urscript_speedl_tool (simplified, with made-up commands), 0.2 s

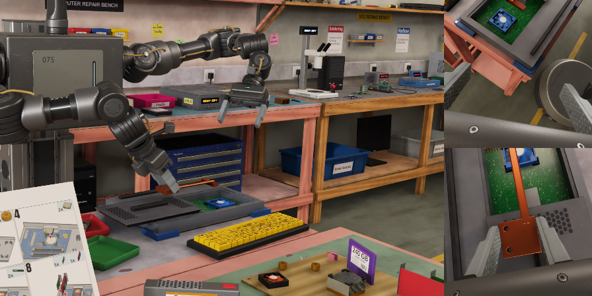R -117 444 1546, 46 79 40, 65 0 -76, 44. L 67 325 1861, -29 74 -60, -90 0 43, 110. Camera 1327, 1 22 98, 100 -5 0

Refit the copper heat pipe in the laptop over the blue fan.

right: speedl(in_tool([0.132, 0.054, 0.136, 0.01, -0.04, 0.01]), a=5)
right: rq_move(177)
left: speedl(in_tool([0.000, 0.000, 0.000, 0.00, 0.00, 0.00]), a=5)
left: rq_move(0)
